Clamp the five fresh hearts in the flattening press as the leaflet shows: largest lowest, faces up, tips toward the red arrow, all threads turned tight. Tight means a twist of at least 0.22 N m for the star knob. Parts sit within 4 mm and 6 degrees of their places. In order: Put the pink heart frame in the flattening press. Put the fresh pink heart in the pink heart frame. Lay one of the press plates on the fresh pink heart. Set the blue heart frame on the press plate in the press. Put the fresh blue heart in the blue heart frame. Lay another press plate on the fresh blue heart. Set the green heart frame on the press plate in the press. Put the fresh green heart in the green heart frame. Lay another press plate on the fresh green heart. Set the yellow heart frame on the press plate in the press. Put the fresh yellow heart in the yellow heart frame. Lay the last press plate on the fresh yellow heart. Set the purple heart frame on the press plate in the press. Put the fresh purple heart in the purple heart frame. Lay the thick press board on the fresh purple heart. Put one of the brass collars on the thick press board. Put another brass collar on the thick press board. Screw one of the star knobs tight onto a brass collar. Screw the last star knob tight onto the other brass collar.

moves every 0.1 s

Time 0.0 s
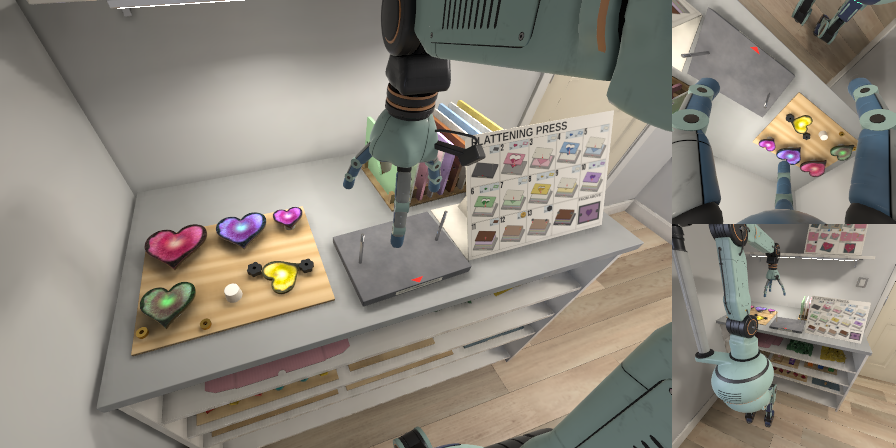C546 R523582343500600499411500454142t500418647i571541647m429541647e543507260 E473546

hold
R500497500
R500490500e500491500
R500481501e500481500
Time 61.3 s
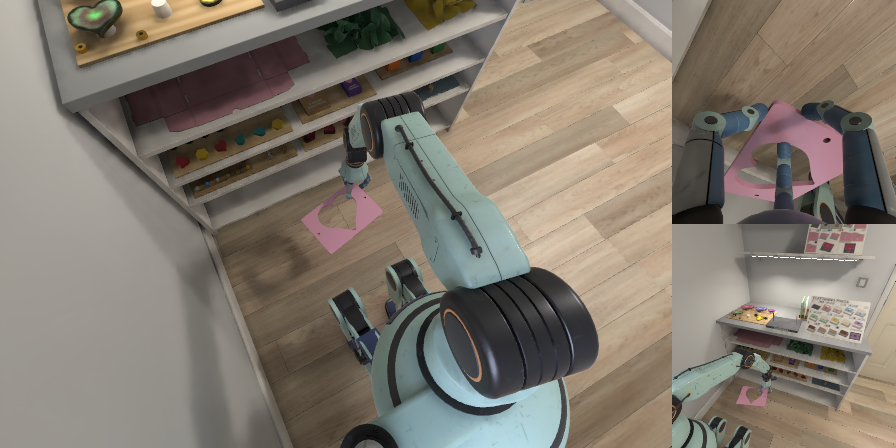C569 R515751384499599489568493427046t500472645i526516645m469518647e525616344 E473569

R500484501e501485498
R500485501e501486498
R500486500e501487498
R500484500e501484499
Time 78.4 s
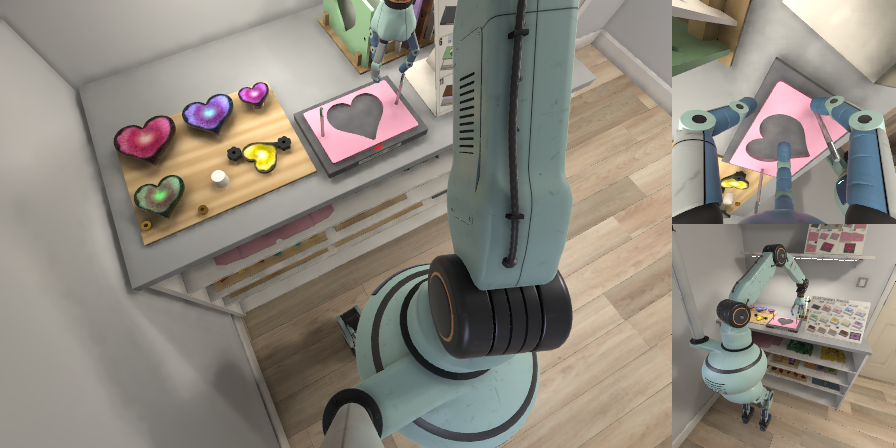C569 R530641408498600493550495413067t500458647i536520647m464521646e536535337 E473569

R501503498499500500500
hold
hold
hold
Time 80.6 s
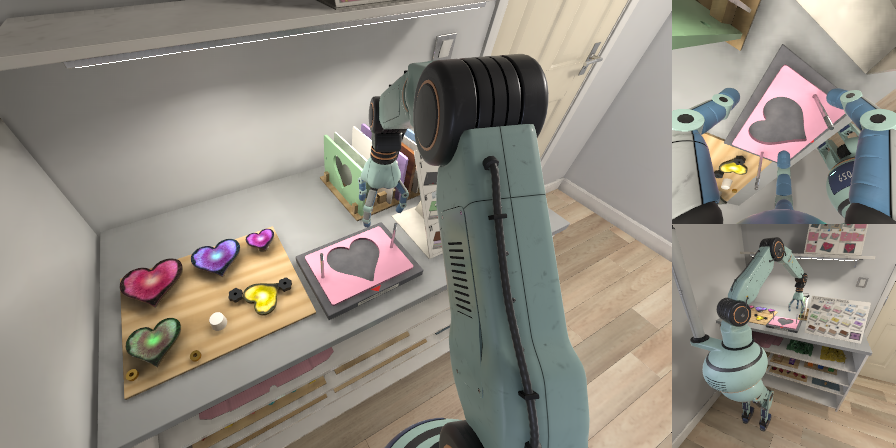C546 R525638399499600493557495418109t500437647i554531647m446531647e534536326 E473546

R451492479501478501500
R446498477501476501500m499501500
R445499477500476501500
R445500477500476501500
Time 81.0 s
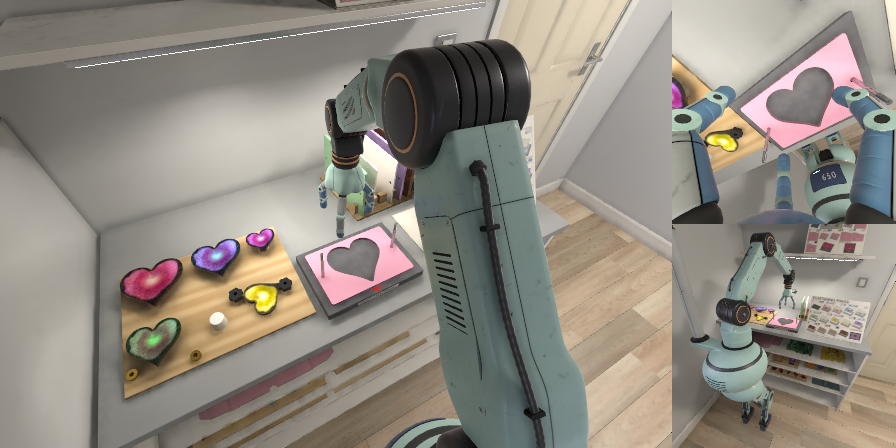C546 R506636391500600494579496438115t500434647i557533647m443532647e525532320 E473546

R445500477500475501500
R445499477501475501500
R446499477501476502500
R446500477500476502500
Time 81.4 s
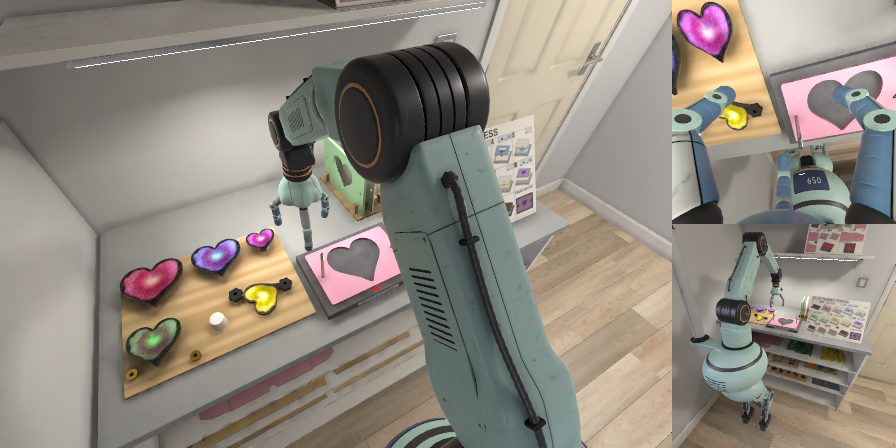C546 R479636379501600495597498477115t500434647i557533647m443533647e514532315 E473546

R446501478500476501500
R446501477501475501500
R446501477501475501500
R446502477501476502500
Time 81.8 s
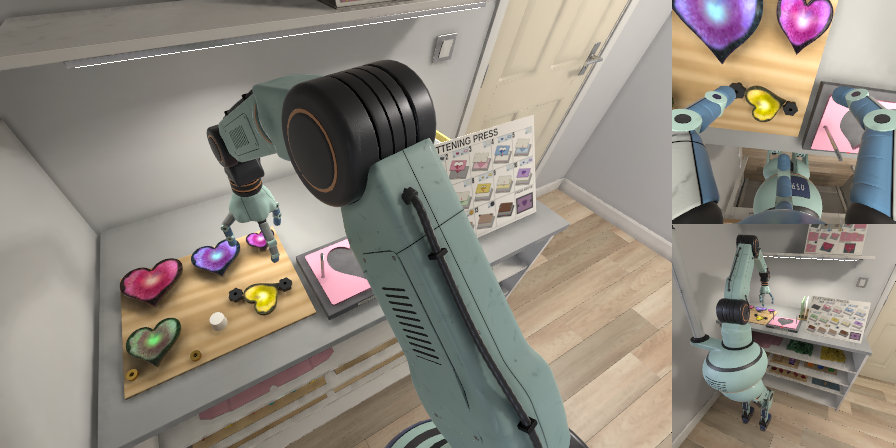C546 R458636370502600497599498510115t500434647i557533647m443533647e503535311 E473546

R446504477500476502500
R446506477500476501500
R446509477501476501500
R447511477501477502500
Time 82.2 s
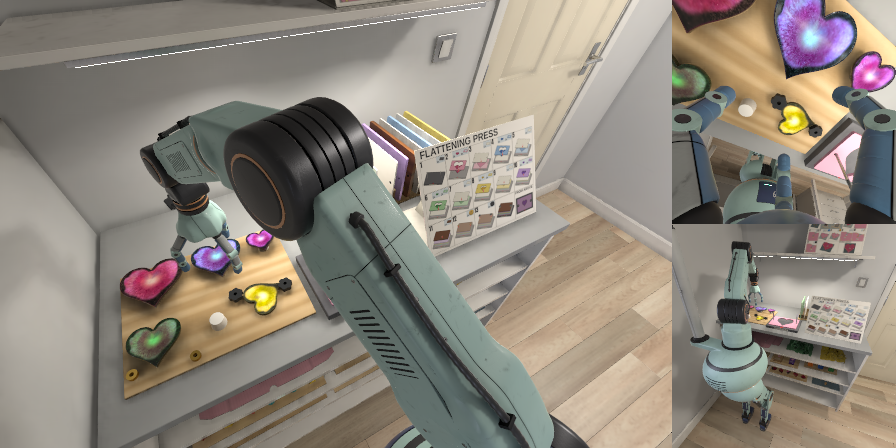C546 R434638360502600498589499546115t500434647i557533647m443533647e490542308 E473546

R448514477501477502500
R449517478501477501500
R452519480500478501500
R461516484500483501500
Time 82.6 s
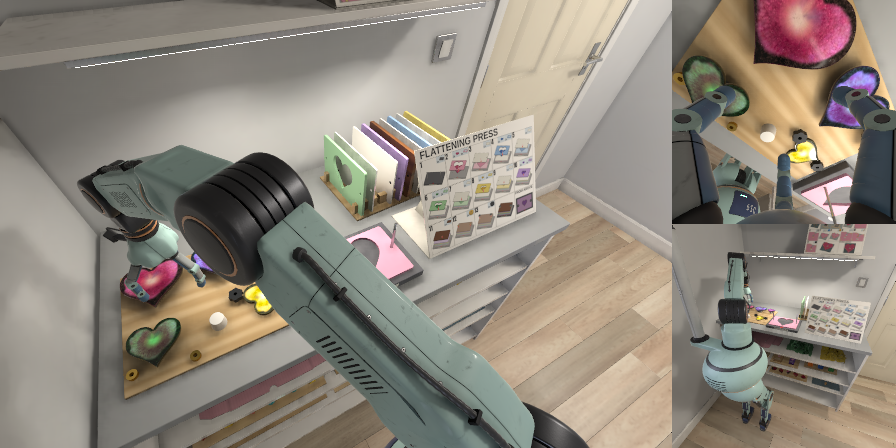C546 R411645350501600500567499574115t500434647i557533647m443533647e477556305 E473546

R473511489501488502500
R487505494
R496502498500498501500
hold
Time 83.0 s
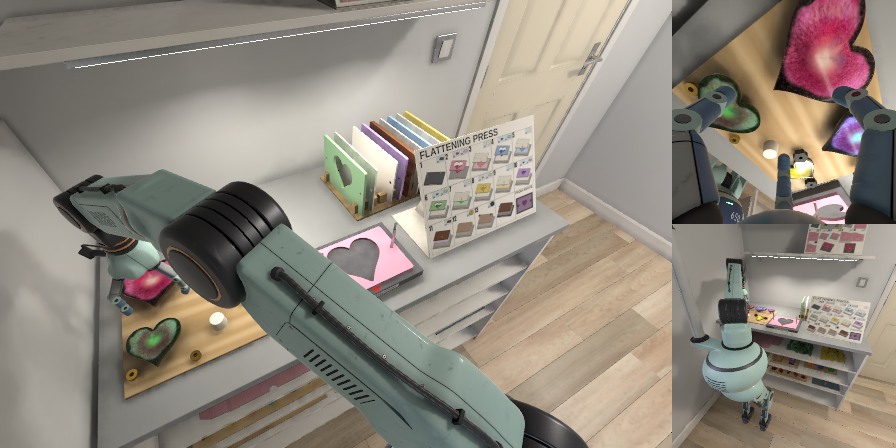C546 R401649346500600500555500583115t500434647i557533647m443533647e473562304 E473546

hold
hold
hold
B504502500
B515506500
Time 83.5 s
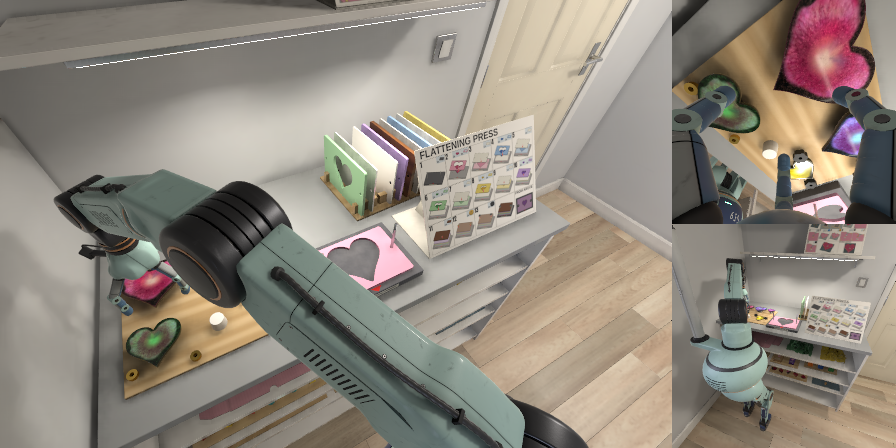C546 R401649346500600500555500583115t500434647i557533647m443533647e472561304 E473546

B529510500
B536512499
B533511499
B521507500
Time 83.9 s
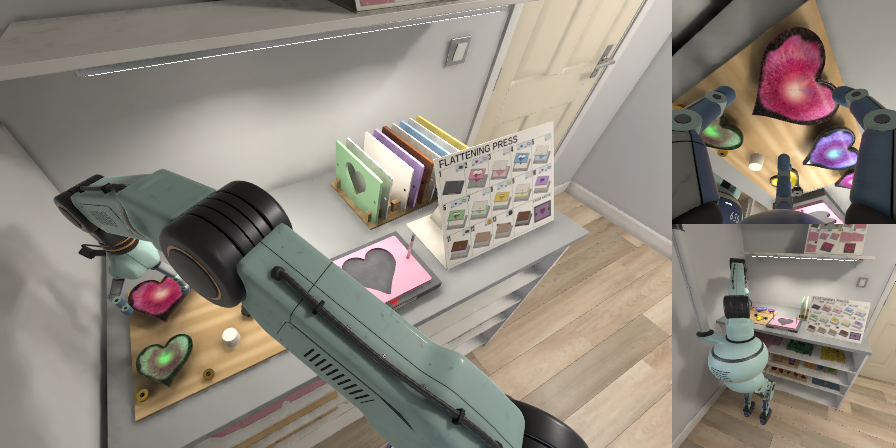C546 R401650346500600500555500583115t500434647i557533647m443533647e472561304 E473546

hold
hold
hold
hold
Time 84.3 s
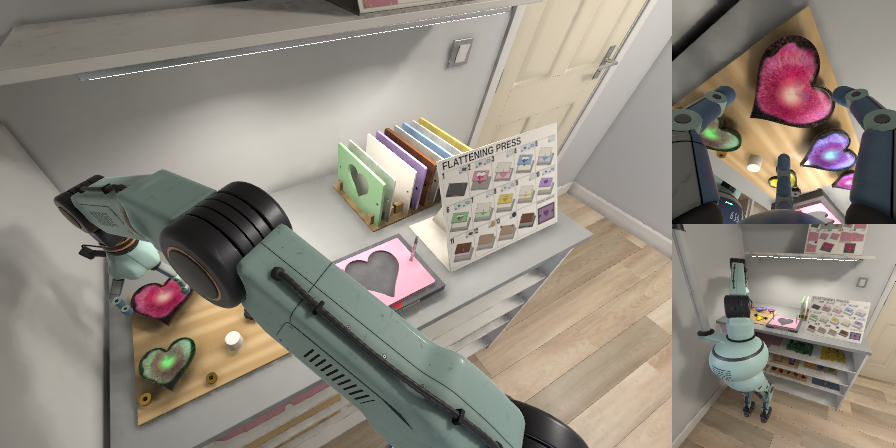C546 R401649346500600500555500583115t500434647i557533647m443533647e472562304 E473546

hold
hold
hold
R500511500t500501500
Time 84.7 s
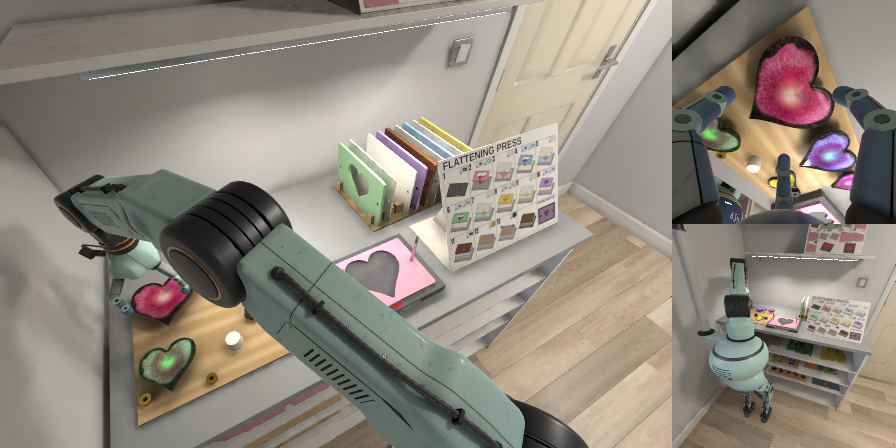C546 R401649346500600500555500583115t500434647i557533647m443533647e473561304 E473546

R498522501t500505500i495497501m506497501
R498524501500501500500t500502500i498499500m502499500
R499521500t500505500i494496500m506497500
R500518500t500498500i501501500m499500500
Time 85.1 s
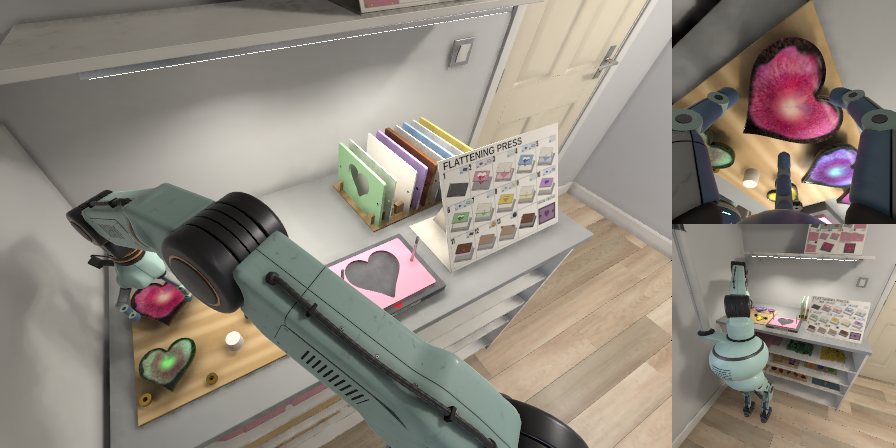C546 R400658346500600500556500583108t500437647i554531647m446531647e471566305 E473546

R500516500t500499500i502501500m498501500
R500509500
R500503500i501500499
hold
hold
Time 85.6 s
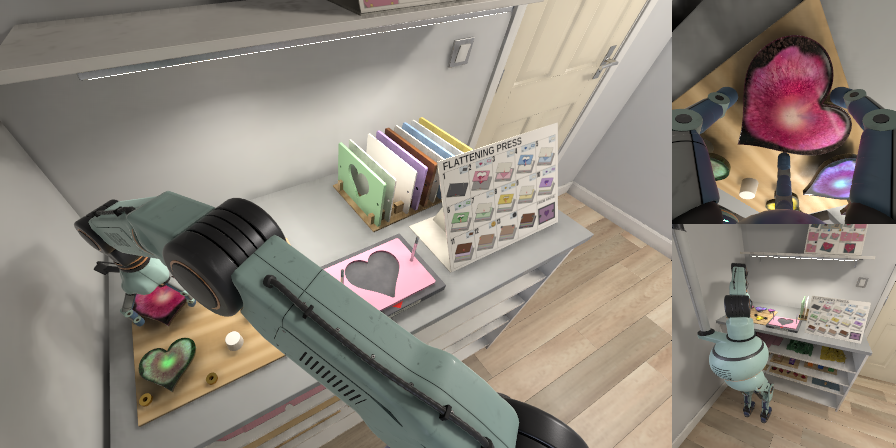C546 R400663346500600500556500583110t500437647i555531646m445532647e470569305 E473546

Rt500506500i496498500m503498500
Ri495497500
hold
Ri495497500m503498499
Ri495497500m503498499
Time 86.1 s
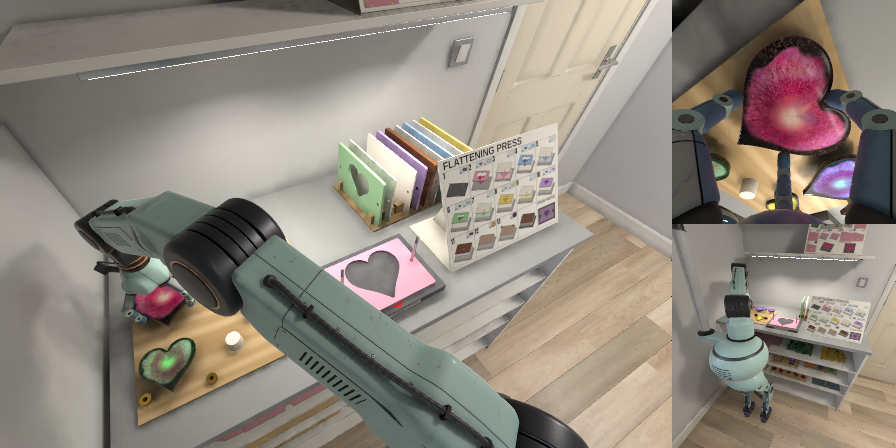C546 R400663346500600500556500583101t500442647i550529646m448530647e470569305 E473546

Rt500496500m504498500
Ri500501500m505498500
Rt500501499i497498500m504498500
Rt500507500i492496500m508496500
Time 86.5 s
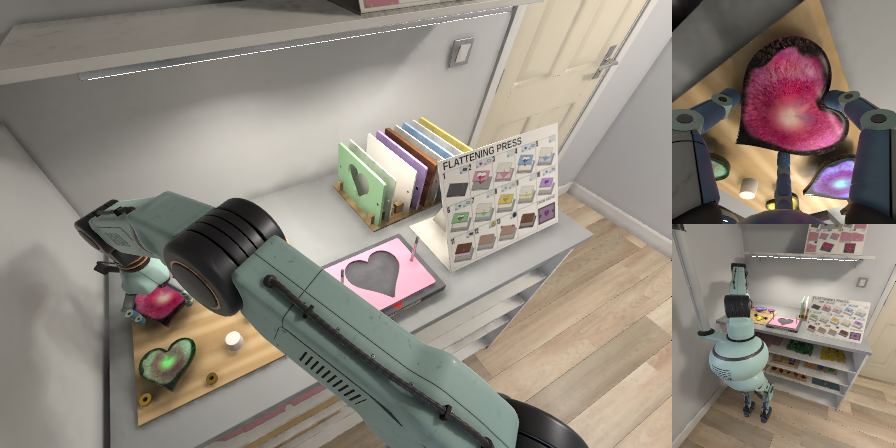C546 R400663346500600500556500583099t500440647i549528646m451528646e470569305 E473546

Rt500509500i489494500m510495500
hold
Rt500505500
R500495500
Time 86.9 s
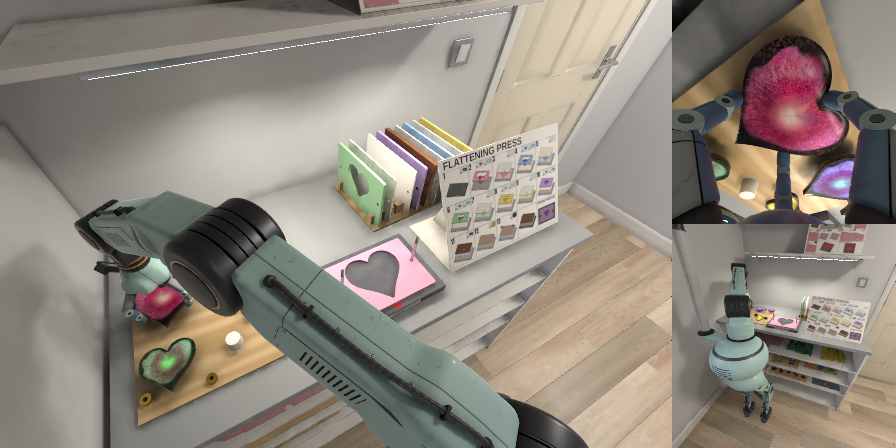C546 R400663346500600500556500583095t500443647i548527647m452527646e470569305 E473546

R501486500
R508480502500500499500
R519482505499500499500
R533487508498499499500
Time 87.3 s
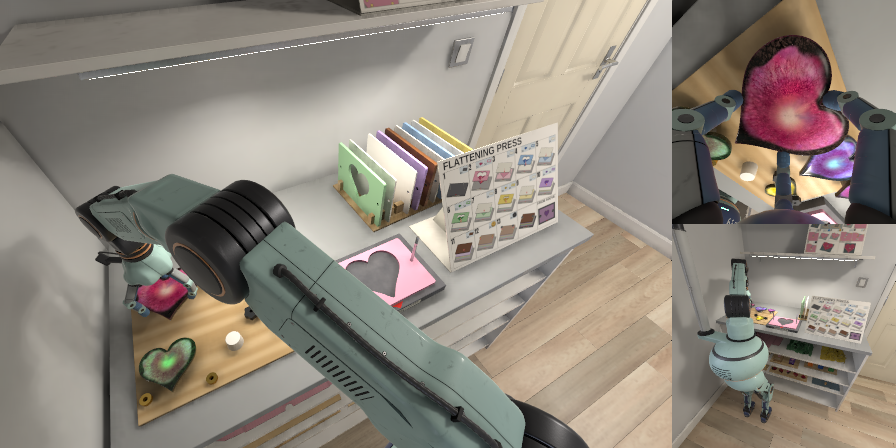C546 R406656348500600499556500583095t500443647i548527647m452527646e473562305 E473546

R547491512498499498500
R555493513498499497500
R558494513497500497500
R559493514497499498500
